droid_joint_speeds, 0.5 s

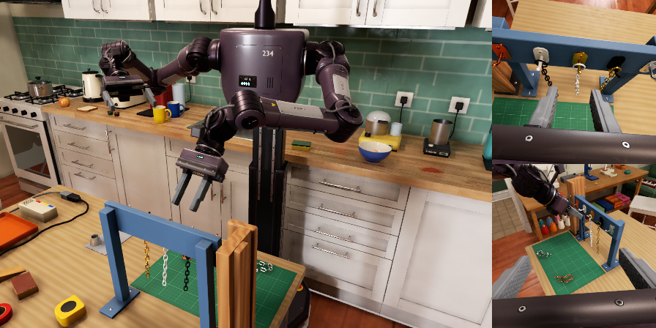R joints -36 56 61 128 -64 27 -117, 423 -304 1297, 60 70 -39, 77 -64 3, 110. L joints 62 15 -61 81 -53 -54 -76, 661 -36 1147, 68 -18 -71, -21 -98 5, 40. Torso joints 905. Camera 1257 273 1540, -88 -25 -41, -27 96 1

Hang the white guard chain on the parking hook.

[0.00, 0.00, 0.00, 0.00, 0.00, 0.00, 0.00, 0.00, 0.03, -0.07, -0.13, -0.09, 0.17, -0.06, -0.07, 0.64, 0.000]
